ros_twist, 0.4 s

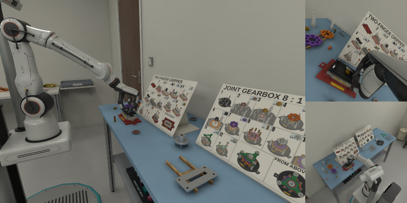R 534 -81 66, 4 0 -100, 100 -3 4, 0, tips 25 52 154, 26 78 156, 9 64 89, -14 61 79, -31 60 72. Base. Camera 232 -1001 387, 43 86 -26, 89 -45 -1

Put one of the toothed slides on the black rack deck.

twist: {linear: {x: 0.000, y: 0.000, z: 0.000}, angular: {x: 0.00, y: 0.00, z: 0.00}}
gripper: {position: 0.002}
thumb: {thumb_x: -0.004, thumb_y: -0.028, thumb_z: 0.009}
index: {index_x: -0.003, index_y: 0.027, index_z: 0.010}
middle: {middle_x: 0.000, middle_y: 0.000, middle_z: 0.000}
ring: {ring_x: 0.000, ring_y: 0.000, ring_z: 0.000}
little: {little_x: 0.000, little_y: 0.000, little_z: 0.000}
cmd_vel: {linear: {x: 0.000, y: 0.000}, angular: {z: 0.000}}
